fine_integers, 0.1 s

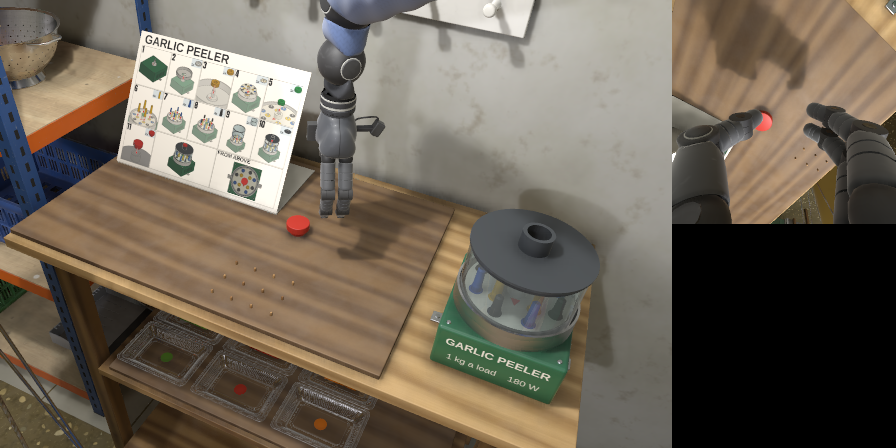R 726 -115 138, 0 0 -100, -61 -80 0, 56, tips 0 -40 176, 15 39 178, -15 39 178. Camera 114 -702 752, 57 53 -63, 72 -69 7
72567,-11532,13823,29732,-10046,-50,5630,0,-4015,17646,1517,3878,17792,-1517,3851,17807

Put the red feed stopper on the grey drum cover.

71750,-7029,11194,29733,-10334,65,5672,0,-4004,17648,1517,3848,17786,-1517,3792,17800
